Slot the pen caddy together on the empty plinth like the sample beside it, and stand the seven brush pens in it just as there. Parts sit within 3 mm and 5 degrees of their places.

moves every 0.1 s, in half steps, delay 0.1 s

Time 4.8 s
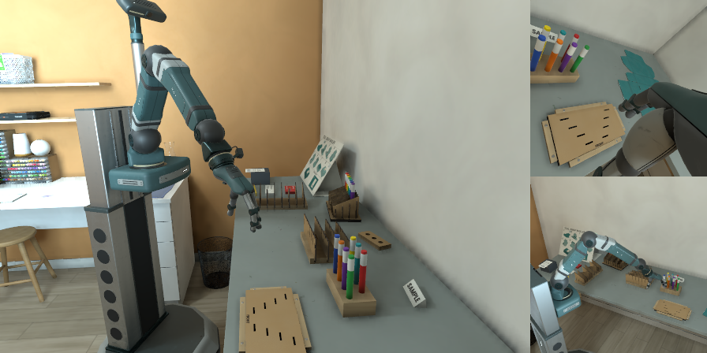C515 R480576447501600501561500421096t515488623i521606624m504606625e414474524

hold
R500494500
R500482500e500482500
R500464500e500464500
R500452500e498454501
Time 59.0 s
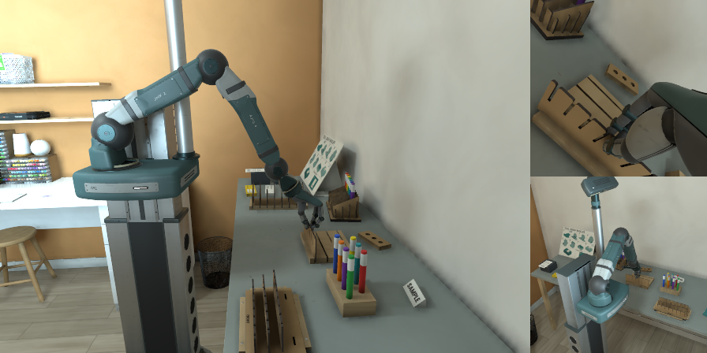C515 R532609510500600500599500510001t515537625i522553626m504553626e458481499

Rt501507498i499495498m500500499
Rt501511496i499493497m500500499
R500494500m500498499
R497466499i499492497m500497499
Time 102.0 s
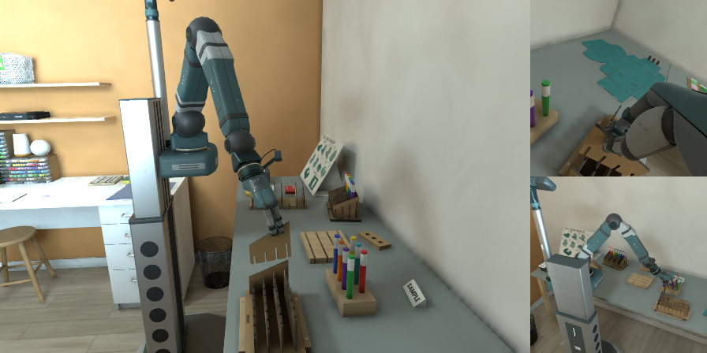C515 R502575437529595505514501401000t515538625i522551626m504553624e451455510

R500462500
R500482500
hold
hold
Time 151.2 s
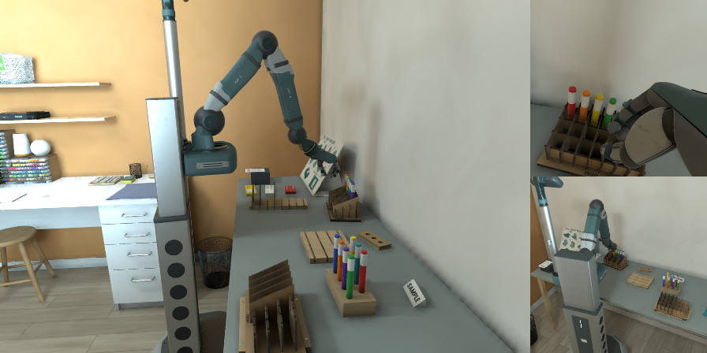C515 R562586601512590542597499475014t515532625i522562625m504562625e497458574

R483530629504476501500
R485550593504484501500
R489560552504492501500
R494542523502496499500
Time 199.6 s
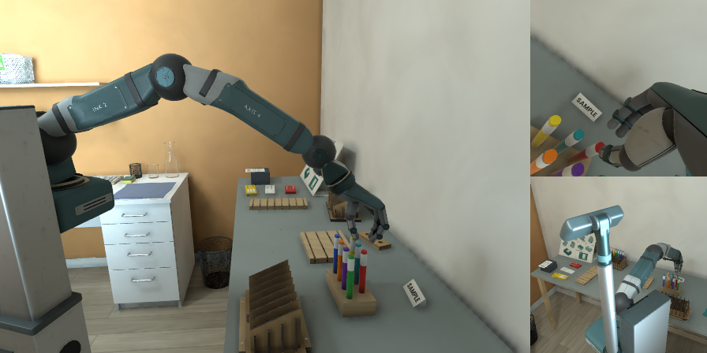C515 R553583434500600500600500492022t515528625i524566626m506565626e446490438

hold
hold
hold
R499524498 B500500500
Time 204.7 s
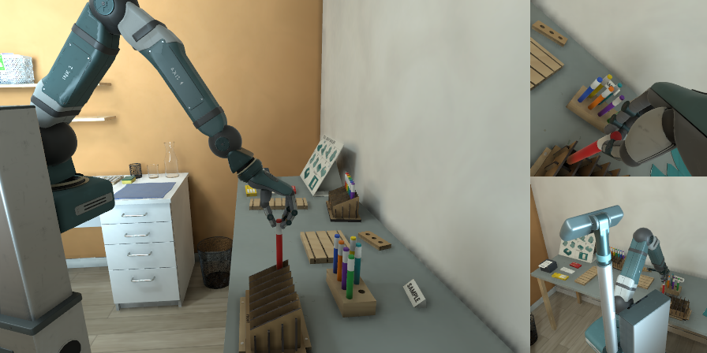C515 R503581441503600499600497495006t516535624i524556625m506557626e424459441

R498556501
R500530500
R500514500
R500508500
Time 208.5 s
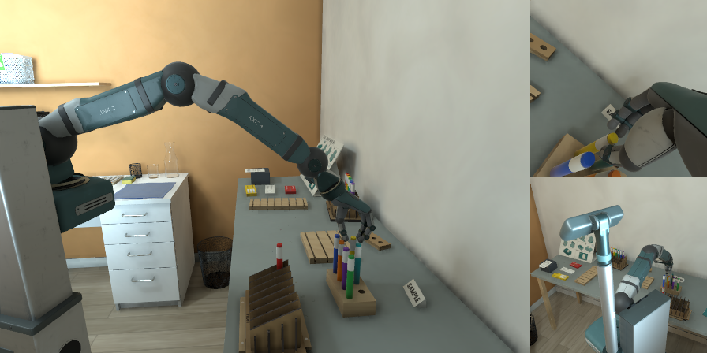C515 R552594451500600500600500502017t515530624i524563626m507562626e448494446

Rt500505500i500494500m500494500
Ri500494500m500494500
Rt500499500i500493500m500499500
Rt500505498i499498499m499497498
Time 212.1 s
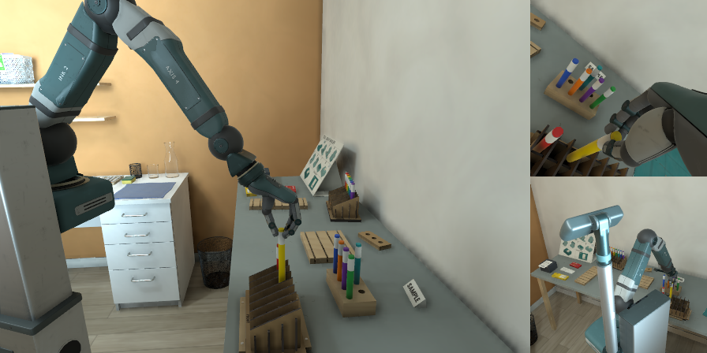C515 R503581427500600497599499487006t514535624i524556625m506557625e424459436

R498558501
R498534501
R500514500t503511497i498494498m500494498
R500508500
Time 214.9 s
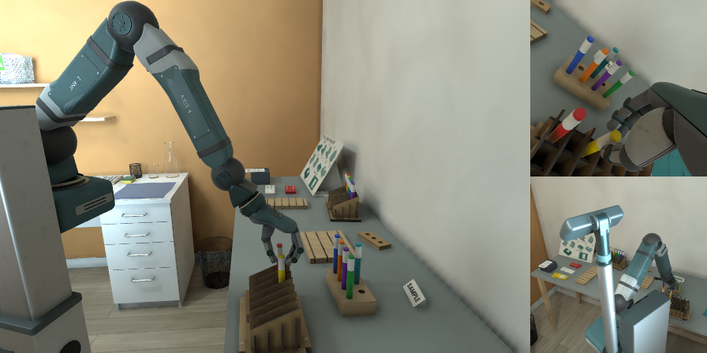C515 R503593427500600499599500485017t515530624i524563625m506563625e429464435

Ri499496500m500495500
R502502499t500504500i499496500m500495500
Rt500504500i500496500m500495500
R500500500500500500500t500501500i500501500m500499500
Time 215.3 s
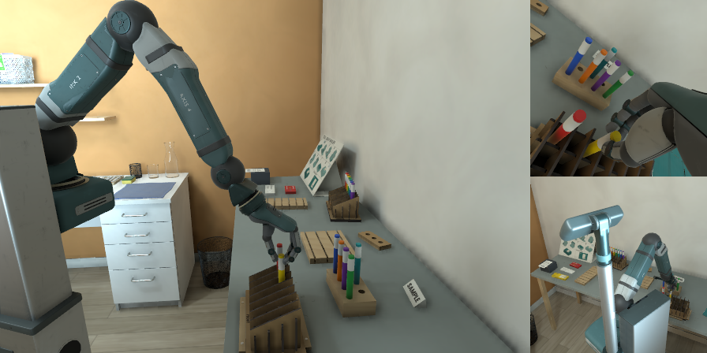C515 R503593427500600500599500484008t515534625i524558626m506557626e429464435

Rt501505498i500499499m500499498
Rt501510496i499497498m500497497
Rt501511496i499495498m500495497
hold
hold
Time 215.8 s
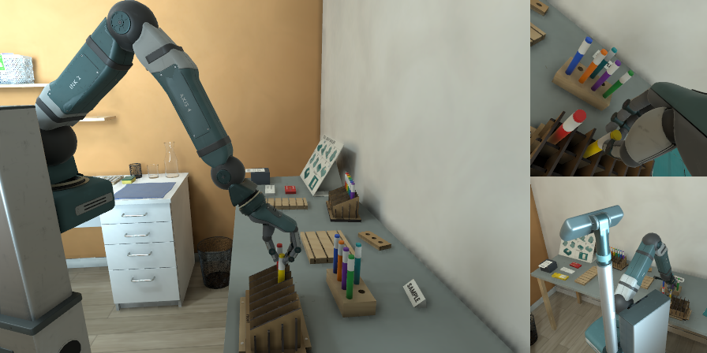C515 R503593427500600500599500484006t515536624i524558625m506558625e429464435

R500468500
R500432500
R498398501
R498380501
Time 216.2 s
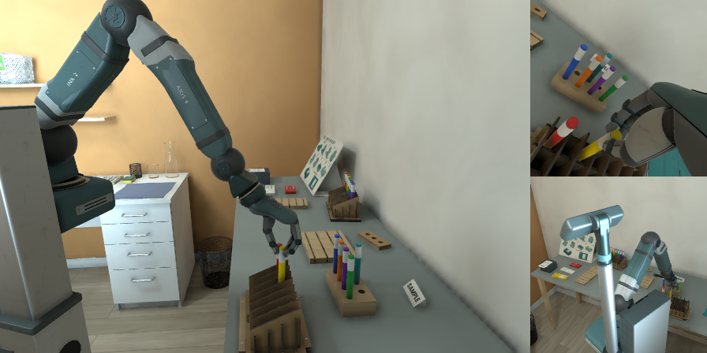C515 R503583427500600500599500484006t515536623i524558625m506558625e421457436

R499394498499500498500
R501422496499500496500
R501460496
R501488497
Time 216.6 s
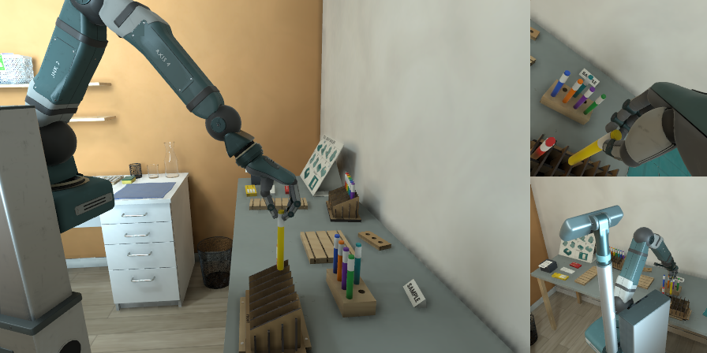C515 R503562427502600499599498484006t515537623i524558625m506558625e410449438

hold
R500500500
hold
R500502500501502497500
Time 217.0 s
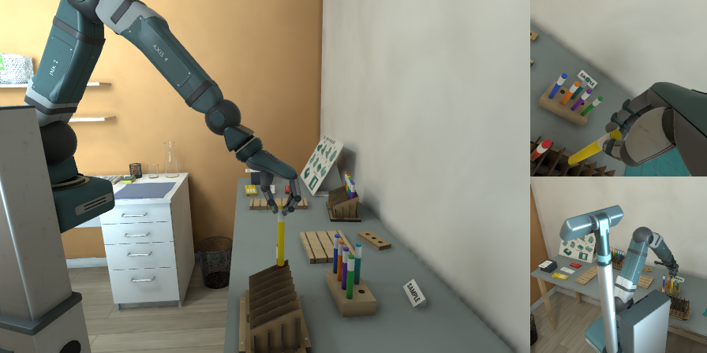C515 R503562426502600499599498484006t515537623i524558625m506558625e410449438

R500522500503504497500
R500548500503506497500
R500568500
R500580500502502499500
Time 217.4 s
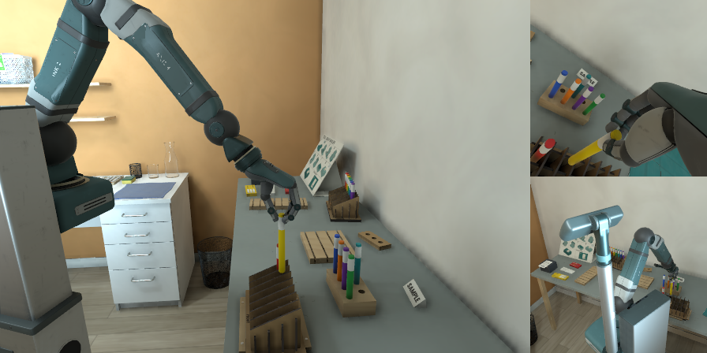C515 R503571427504600501598496481006t515537623i524558625m506558625e415453437

R500584500
R500582500
R500568500
R500550500
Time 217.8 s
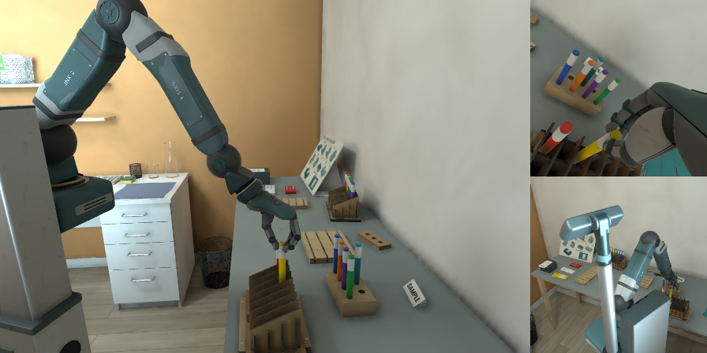C515 R503588427504600502598497481006t515537623i524558625m506558625e426462435

R499528498
R499512498
R500506500
R500508500
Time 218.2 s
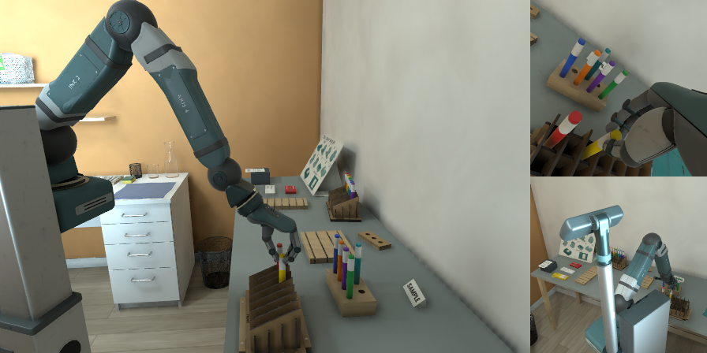C515 R503593426504600502598497481006t515537623i524558625m506558625e429465434

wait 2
R498504501t500507498m500496499
R500506500t500502499i500498499m500498499
Rt500499500i500501500m500501500
Rt500497500i500503500m500503500
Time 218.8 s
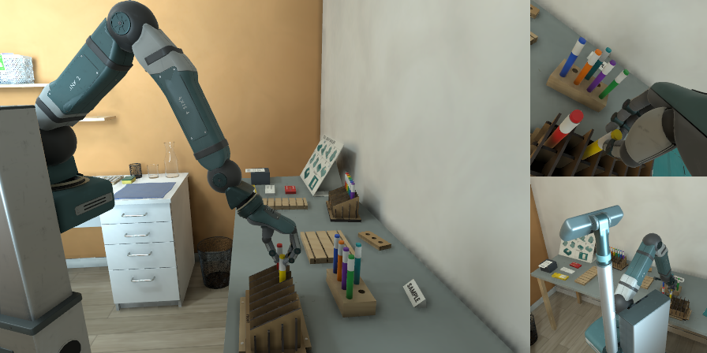C515 R503593426504600502598496481007t515536624i524558625m506558625e430465434

R498504501i500504500m500504500
Rt500498500
Rm500502500
R500496500t500496501i500503501m500503501
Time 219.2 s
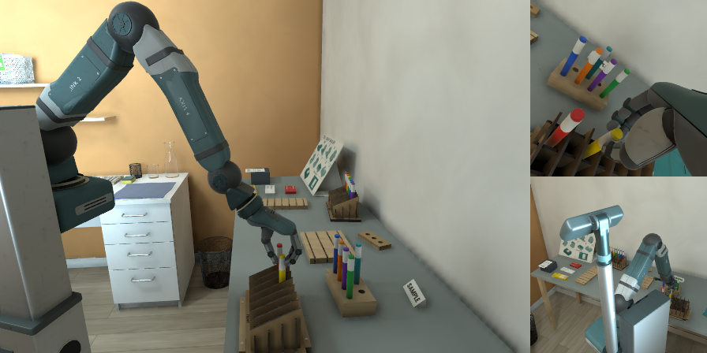C515 R503594426504600502598496481013t515533624i524562625m506562625e430465434

R500470500m500503501
R504438501
R531414499500498500500t500498500
R566408498499496503500m500501500
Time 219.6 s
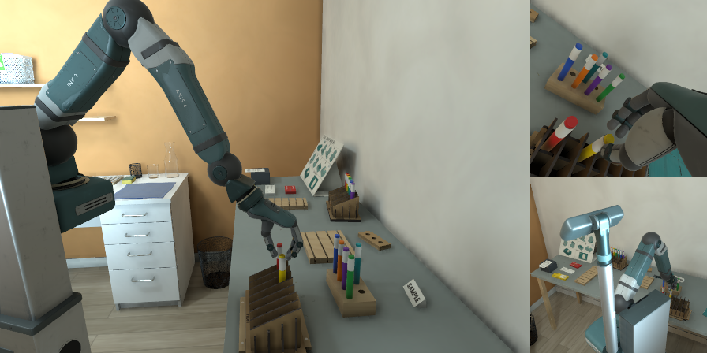C515 R504585426504600502598496481019t515530624i524565625m506565626e424459436

R602436500499494503500
R628474500499494503500
R635506502499494503500
R627524505499494503500
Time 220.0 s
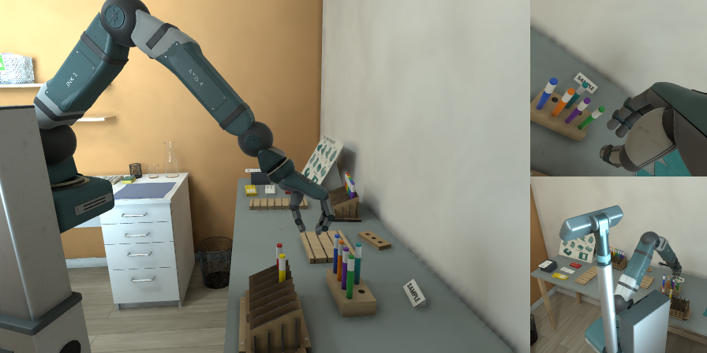C515 R528574426501600501599499485021t515529624i524565625m506565626e432468436

R589546504
R547564502499498498500
R517546501
R504518501
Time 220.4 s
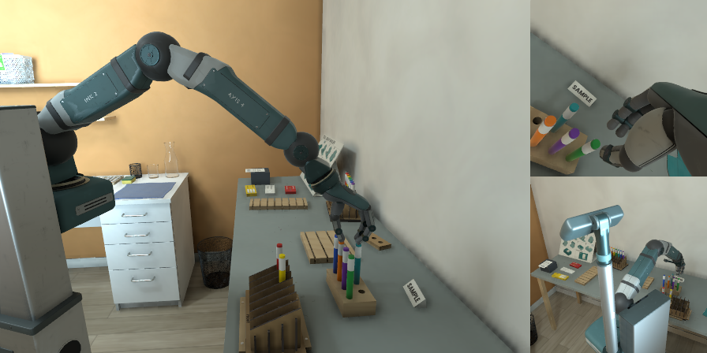C515 R544584427500600500599500487021t515529624i524565625m506565626e442482435

R498504501
R498502501500500500500
hold
hold
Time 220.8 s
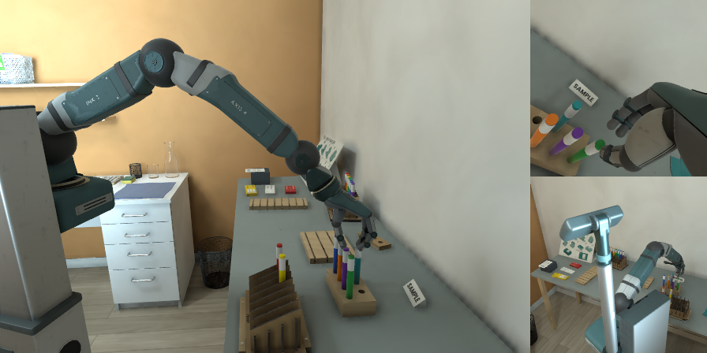C515 R544585427500600500599500487021t515529624i524565625m506565626e443483435

R498520501
R498540501
R500542500
R500534500t500505500i500495500m500494500
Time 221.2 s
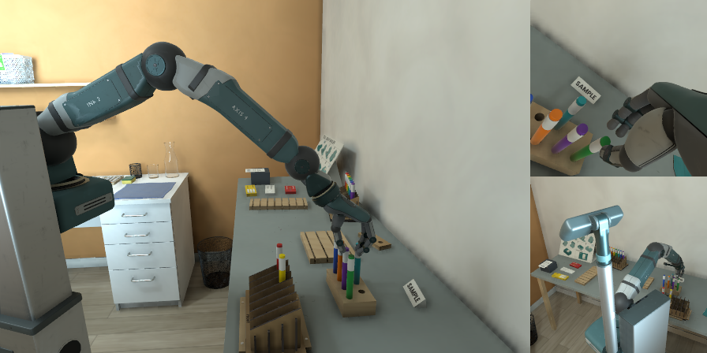C515 R544590427500600500599500487021t515529624i524565625m506565626e444486435

R500520500
Ri500494500m500494500
R500502500t500504500i500494500m500494500
Rt500504500i500494500m500494500
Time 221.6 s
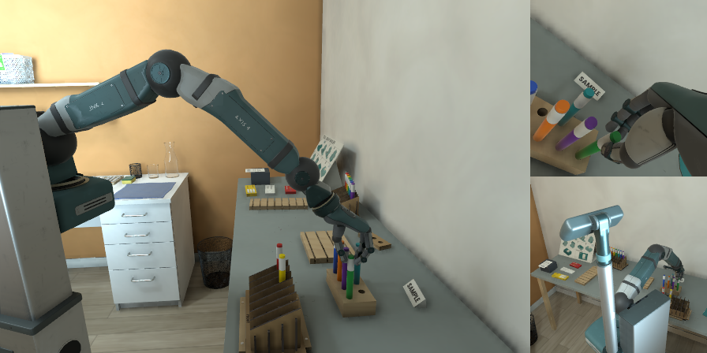C515 R544594427500600500599500487011t515533624i524559626m506559626e445488435

Rt500499500i499494500m500499500
Rt500504499i499498499m500498499
Rt501509497i499497498m500496497
Rt501513496i499497498m500495497
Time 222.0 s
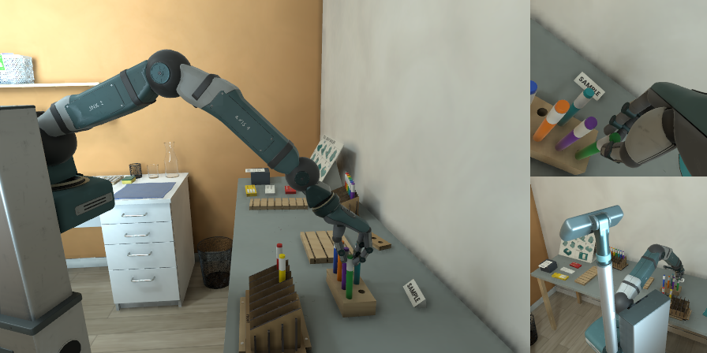C515 R544594427500600500599500487008t515532625i524555626m507557626e445488435

Rt501510497i499497499m500496498
hold
R500494500i499496498
R500470500
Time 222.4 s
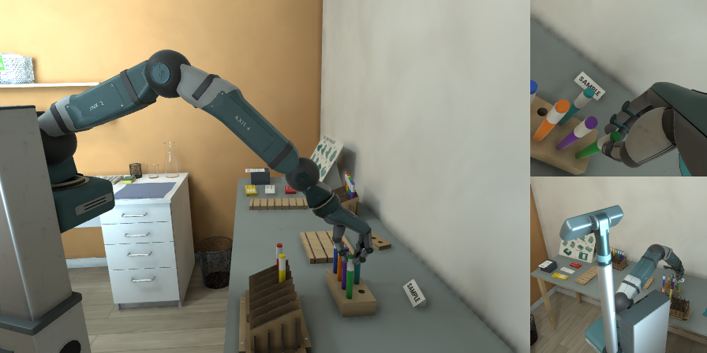C515 R544594427500600500599500487007t515534624i524556626m507557625e445488435

R498440501m499495498
R498404501
R498380501t501509497
R500370500t502510497i499495499
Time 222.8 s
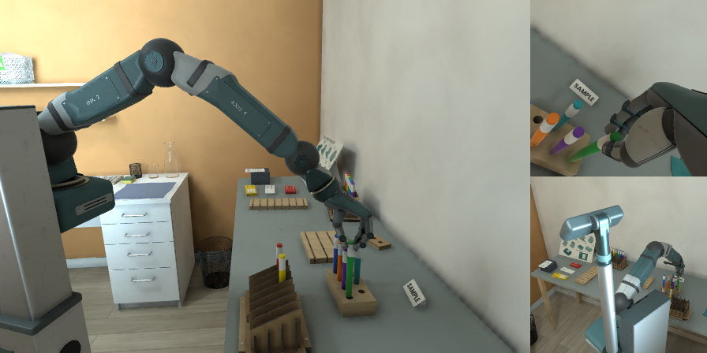C515 R544578427501600500599499487007t515534624i524556625m506557625e439477436

R497368499
R477374494t501511497m500495498
R450392488500502500500
R412434481500506500500i498494498
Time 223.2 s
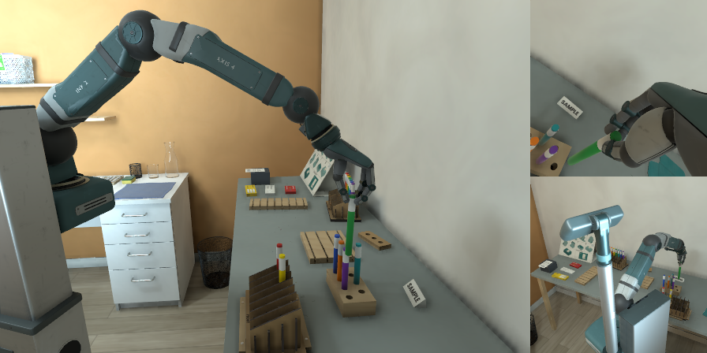C515 R541551426501600500599499487006t515535624i524556626m506557626e428463437

R382478476500508500500m500494497
R367500476500508500500
R372512479499508498500
R399548485
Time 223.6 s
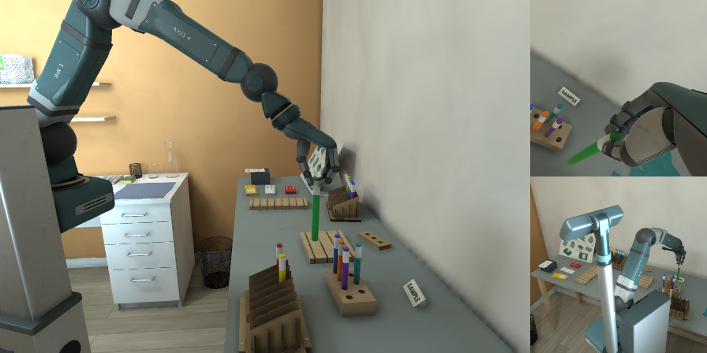C515 R515545421503600500598497481006t515535624i524556626m507557625e407448437

R434584491499504503500
R471586494
R492564496
R497532499500500500500
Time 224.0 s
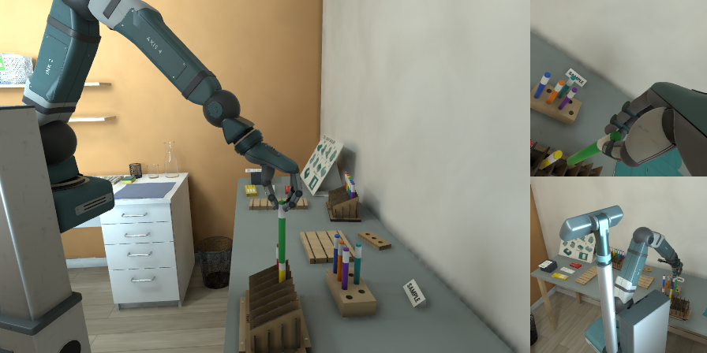C515 R504560420502600499598498479006t515535624i524556626m507557625e410450436

R498510501
hold
hold
R502524499
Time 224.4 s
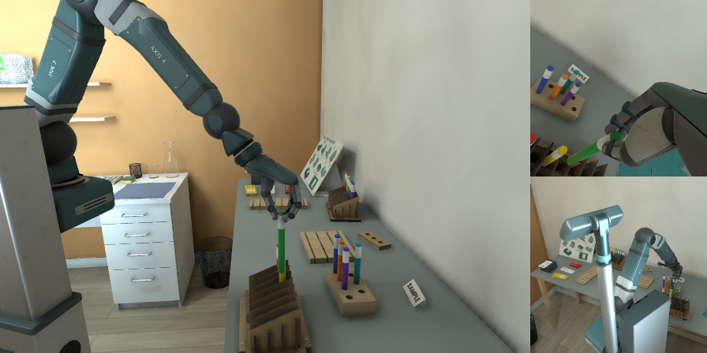C515 R503563420502600499598497479006t515535624i524556626m507557625e411450436

R502550499499500498500
R504568499
R502576499
R500580500
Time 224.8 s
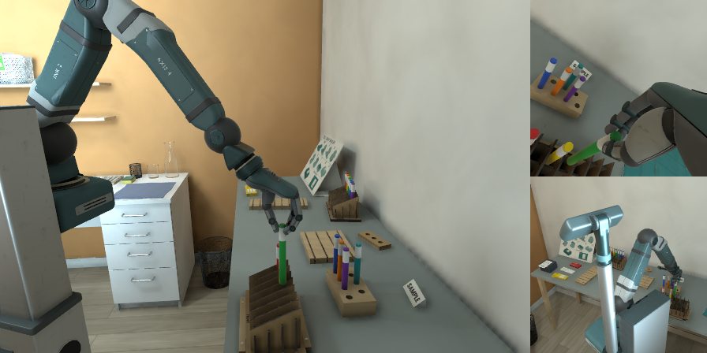C515 R504575420503600499598497479006t515535624i524556626m507557625e420456434

R500578500
R500562500
R498544501
R498524501
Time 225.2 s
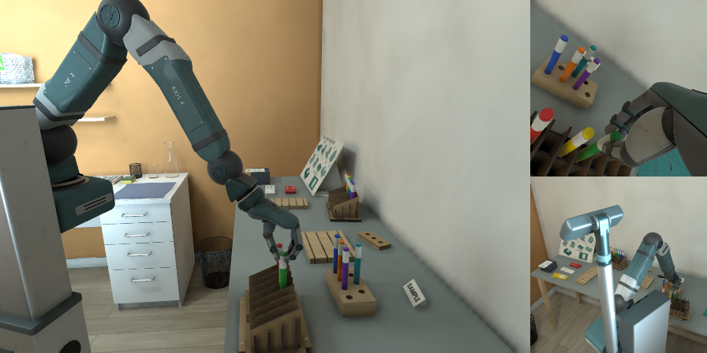C515 R504590420503600499598497479006t515535624i524556626m507557625e428464432

R500510500
R500506500
R500508500
R500506500
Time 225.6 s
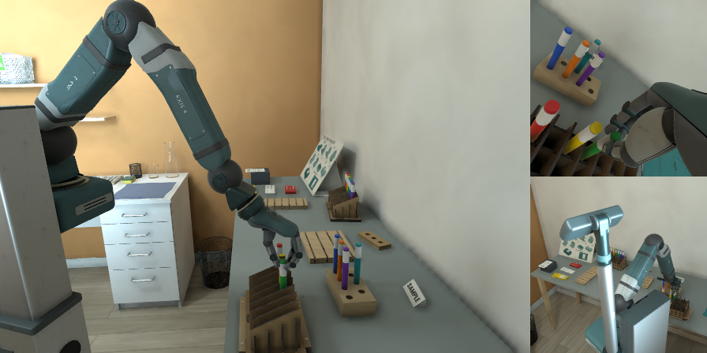C515 R504593420503600499598497479006t515535624i524556626m507557625e429465432

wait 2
R500504500t501506498i500497499m499497499
Rt501500500i500499500m500499500
R498504501t500498500i500502500m500502500
Rt500496500i500505500m501505500
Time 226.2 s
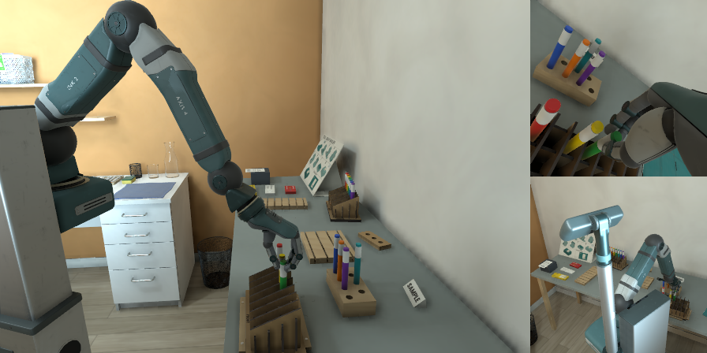C515 R504593420503600499598496479008t515533624i524557626m507557626e430466431

R500504500t500495500i500509500m500507500
Rt500495500m500507500
Rt500499500i500504500m500503500
R500496500t500499500i500502500m500502500
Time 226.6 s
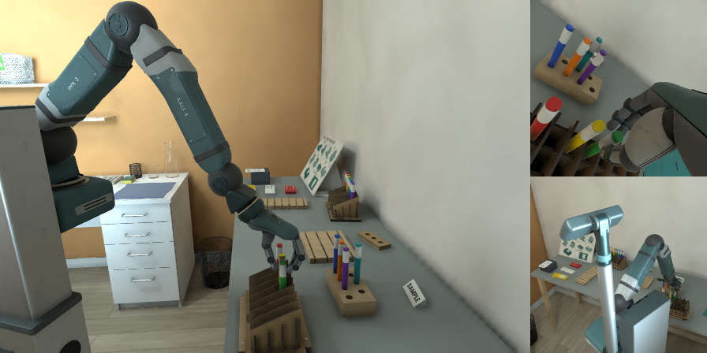C515 R504594420503600499598497479021t515528624i524565626m507565625e430466431

R500470500
R503440501
R523416507500498500500
R551408518500494500500
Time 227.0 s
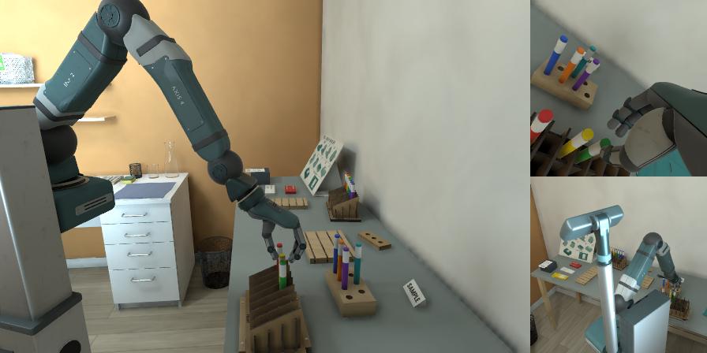C515 R506582420504600499598496480022t515528624i524566626m507565625e424460433

R589436531501490502500
R618476543501488504500
R630498554501488504500
R630504560501488502500i500499500
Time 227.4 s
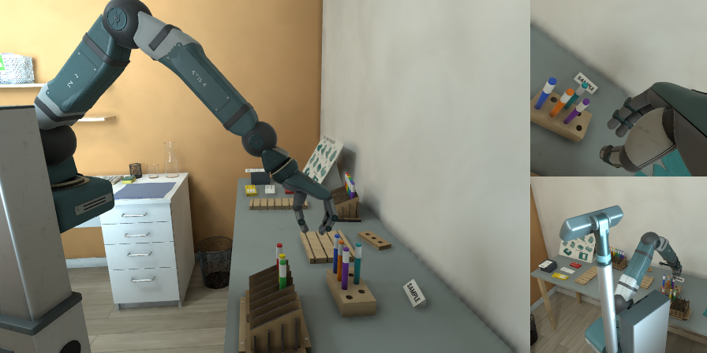C515 R529574429501600500599499488022t515528624i524566626m507565625e431466437

R620514563500488500500
R607528563500488500500
R573548547500492500500
R536560522
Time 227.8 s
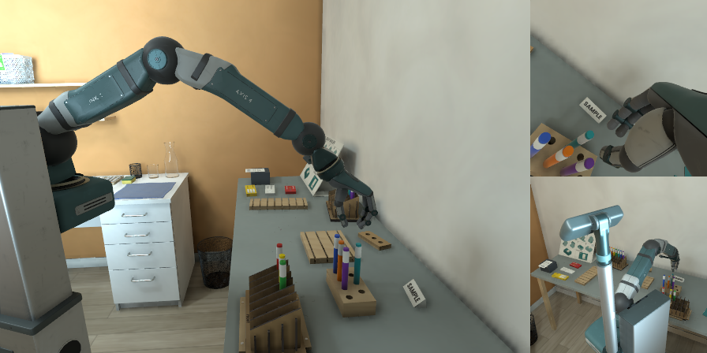C515 R551580441499600500600501496022t515528624i524565626m507565625e445485441

R511542509
hold
R498504501499500498500
hold
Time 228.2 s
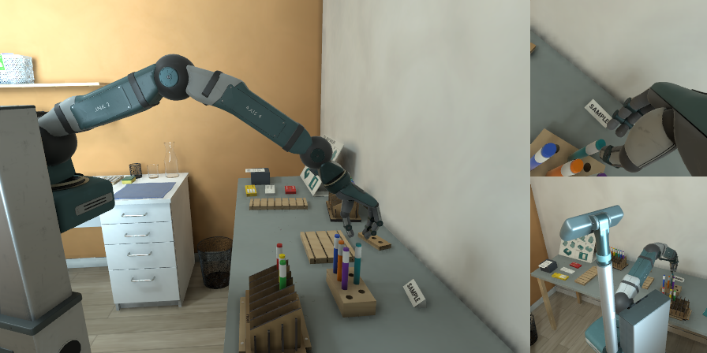C515 R553585442500600500600500496022t515528624i524565626m507565625e447490442

hold
R500518500
R500536500
R500542500
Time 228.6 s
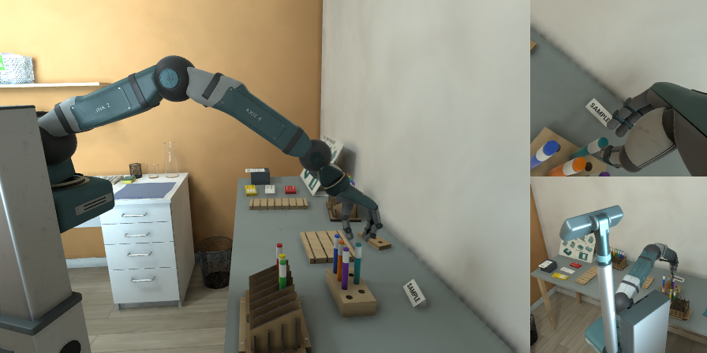C515 R552589442500600500600500496022t515528624i524565626m507565625e447492442

R500536500t500505500i500494500m500495500
R500522500
R500508500i500493500m500494500
Rt500504500i500493500m500494500
